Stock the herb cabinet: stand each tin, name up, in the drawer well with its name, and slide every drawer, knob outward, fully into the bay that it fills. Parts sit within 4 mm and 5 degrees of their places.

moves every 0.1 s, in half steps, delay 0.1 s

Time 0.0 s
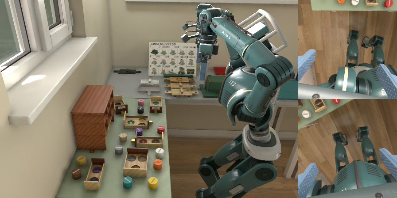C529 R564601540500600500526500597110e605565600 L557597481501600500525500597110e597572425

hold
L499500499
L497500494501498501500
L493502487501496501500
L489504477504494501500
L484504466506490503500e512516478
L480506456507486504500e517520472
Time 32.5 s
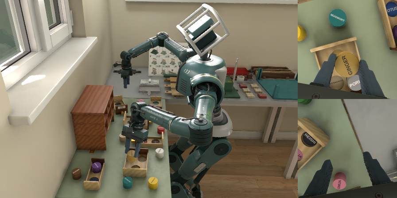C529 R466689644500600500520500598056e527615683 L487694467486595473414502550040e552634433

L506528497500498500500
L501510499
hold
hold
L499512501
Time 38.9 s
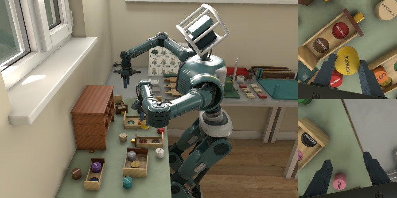C529 R465688644500600500520500598056e527615683 L498690535501600498438502579041e506629464

L490500610
L488500609
L487504607
L489518595
L492534575
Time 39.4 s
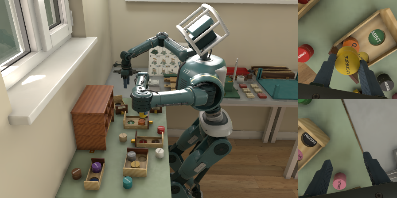C529 R466689644500600500520500598056e527615683 L494692566500600498439502579041e493631492

L495544544
L497544520
L497530506
hold
hold
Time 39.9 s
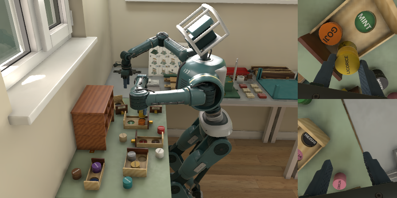C529 R466689644500600500520500598056e527615683 L494700572500600499439501579041e492636498

hold
hold
L501514499e500500503
L501526499
L501532499
L501530499499502501500
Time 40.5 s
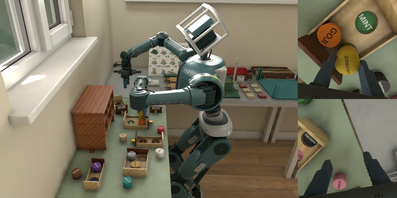C529 R466689644500600500520500598056e527614683 L494704572500600498439501579041e492637498

L500524500
L500516500500500500510
L500510500500500500505
L499506499500500500500
hold
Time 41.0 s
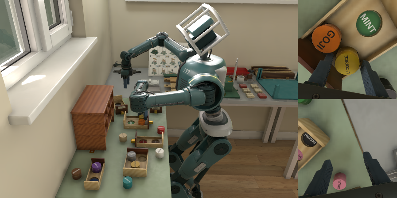C529 R466689644500600500520500598056e527614683 L494709572499600498440501580045e492640499

hold
hold
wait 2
L500480500
L501456499
L507430493501500499500
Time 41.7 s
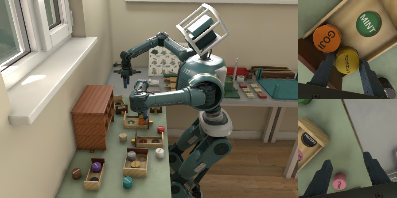C529 R466689644500600500520500598056e527614683 L494703571499600498439501580046e492638498

L520420481503502494500
Re500502500 L542438460507506490500e511470442
L562466440510510485510
L572486428512512480500
L575498425513514479500
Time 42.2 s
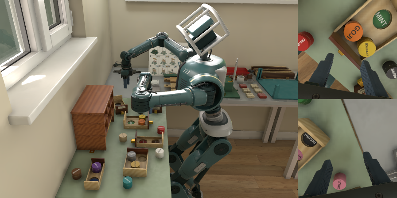C529 R466689644500600500520500598056e527615683 L506691560510599505445501583056e496633482

L576506426513514479500
L573512429510512479500
L555530447507508485500
L535548467504506490500
L517554483
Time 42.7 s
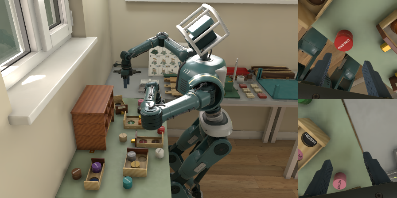C529 R466688644500600500520500598056e527615683 L522697545525596512453501588056e507640463

L507548493
L501528499499500499500
hold
hold
L500500500
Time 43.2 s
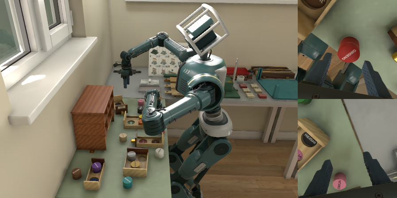C529 R466689644500600500520500598056e527615683 L523704544526596512453502588056e508644462

L500502500
L500514500
L499524501e499506501
L499526501
L500520500501500501475
L500512500
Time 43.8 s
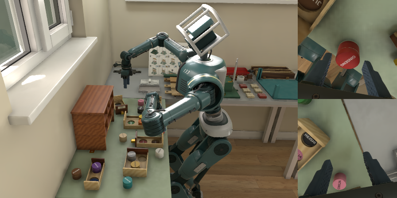C529 R465689644500600500520500598056e527615683 L523709544526596512453501588050e508646463

L500506500
hold
hold
L500480500
L499456499
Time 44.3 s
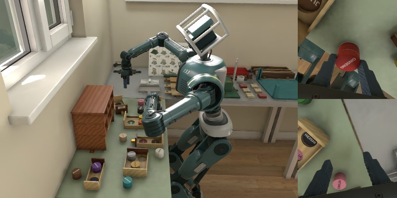C529 R465689644500600500520500598056e527615683 L523706544525596513453501588040e508646462

L490426490
L479412478
L455430457499504499500
L436458437499506499500
L423482424500506500500
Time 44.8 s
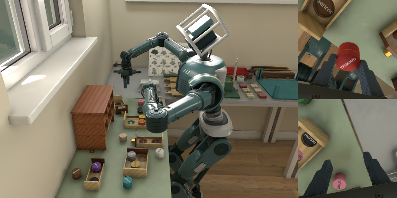C529 R465689644500600500520500598056e527615683 L512690533526596512456501590040e514637455

L422498422500506500500
L430518431499506499500e530498471
L443534444
L464544465499504501500
L485546484
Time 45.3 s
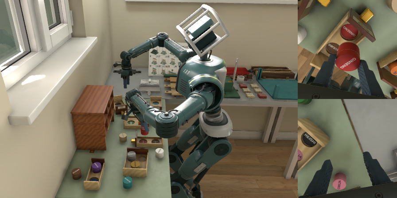C529 R465689644500600500520500598056e527615683 L498696519528595511459501591040e521637448

L496532496
hold
hold
hold
hold
L499512499
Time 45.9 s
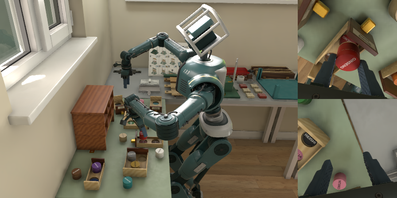C529 R466689644500600500520500598056e527615683 L498700519527596510460501591040e521639448

L499524499
L500532500
L500530500
L500524500
L500516500500500500510
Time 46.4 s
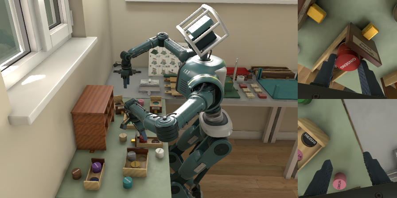C529 R466689644500600500520500598056e527615683 L498707518527596510460502592040e521642449

L500508500500500500506
L500504500
hold
hold
hold
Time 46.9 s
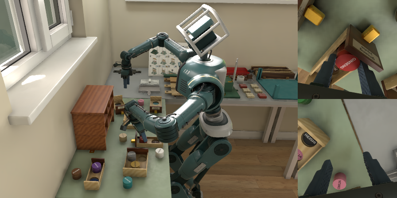C529 R466689644500600500520500598056e527615683 L498708519527596510460502592046e521642449

hold
hold
L500480500
L497456500500498500500
L482432504497494506500
L463424508496490510500
